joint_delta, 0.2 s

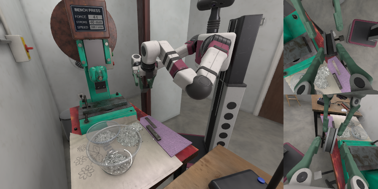R joints 66 -14 30 -117 88 -87, 441 212 159, -37 79 -50, 91 42 0, 58. L joints 23 60 130 89 -100 -12, 413 271 162, 18 -39 -90, -91 -42 1, 32. Torso joints 656. Camera 291 914 393, 20 -89 -40, -98 -21 -4

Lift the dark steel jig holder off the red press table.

R498500504499501502500 L500504501504505501468
